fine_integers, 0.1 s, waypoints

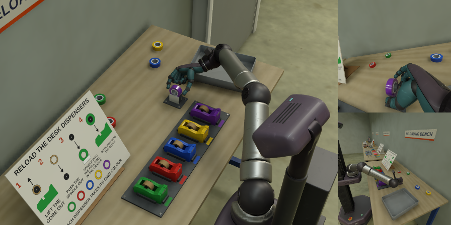R 552 -365 63, 0 82 -57, 100 0 0, 38, tips 15 10 124, 15 83 126, 6 44 74, -10 41 64, -22 39 59. Base. Camera -155 934 1440, 35 -61 -72, -87 -50 0
55178,-36549,6254,-16430,-16455,-8551,3809,1462,1036,12429,1532,8333,12551,613,4357,7374,-981,4088,6400,-2161,3948,5899,0,0,0

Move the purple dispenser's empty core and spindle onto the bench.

53168,-37739,11485,-17133,-17150,-7765,3076,1562,1536,12429,1532,7833,12551,614,4359,7358,-981,3987,6599,-2091,3949,5769,0,-2,0
